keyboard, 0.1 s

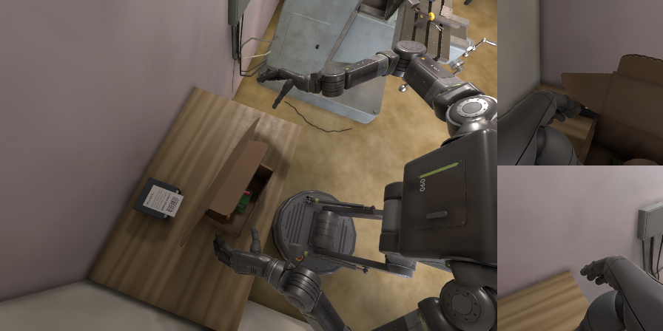R 134 668 520, -70 65 -28, -45 -11 88, 96, tips 15 -12 123, 21 106 124, 4 106 125, -13 107 122, -28 104 102. L 30 671 29, -25 67 70, 97 13 21, 90, tips 15 6 124, 21 -99 125, 4 -99 125, -12 -100 121, -27 -99 105. Base. Camera 869, 9 94 33, 100 -10 0

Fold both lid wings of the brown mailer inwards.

R> a3 s18 k2 e1 j2 L> a15 s14 i2 q2
